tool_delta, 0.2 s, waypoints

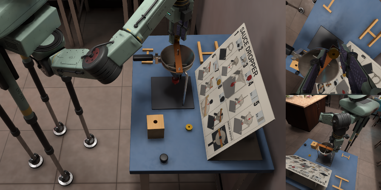R 104 736 837, 0 100 0, 81 0 59, 33. Base. Camera 1859, -2 79 61, 100 3 0

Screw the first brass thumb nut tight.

R501501500500500444500 B500500500
